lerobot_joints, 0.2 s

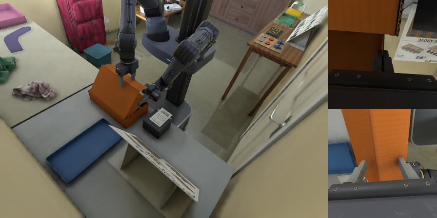R joints -25 61 6 72 -27 59 -46, 532 46 213, 3 0 -100, -100 0 -3, 73. L joints 9 79 1 114 -7 -97 -24, 542 146 134, 99 -1 -11, 1 100 1, 2. Torso joints 586. Base. Camera 1028 587 868, -56 -33 -76, -63 77 13
{"right_j1.pos": -24.7, "right_j2.pos": 61.0, "right_j3.pos": 5.6, "right_j4.pos": 71.8, "right_j5.pos": -27.4, "right_j6.pos": 58.7, "right_j7.pos": -45.8, "right_grip.pos": 66, "left_j1.pos": 8.5, "left_j2.pos": 79.3, "left_j3.pos": 1.4, "left_j4.pos": 114.1, "left_j5.pos": -6.6, "left_j6.pos": -96.7, "left_j7.pos": -23.7, "left_grip.pos": 2, "t1.pos": 585.9, "forward.pos": 0.0, "left.pos": 0.0, "turn_left.pos": 0.0}

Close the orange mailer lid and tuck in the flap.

{"right_j1.pos": -24.1, "right_j2.pos": 63.2, "right_j3.pos": 5.2, "right_j4.pos": 70.4, "right_j5.pos": -28.0, "right_j6.pos": 57.3, "right_j7.pos": -46.1, "right_grip.pos": 58, "left_j1.pos": 8.5, "left_j2.pos": 79.0, "left_j3.pos": 1.6, "left_j4.pos": 114.2, "left_j5.pos": -6.3, "left_j6.pos": -96.2, "left_j7.pos": -23.8, "left_grip.pos": 0, "t1.pos": 585.8, "forward.pos": 0.0, "left.pos": 0.0, "turn_left.pos": 0.0}
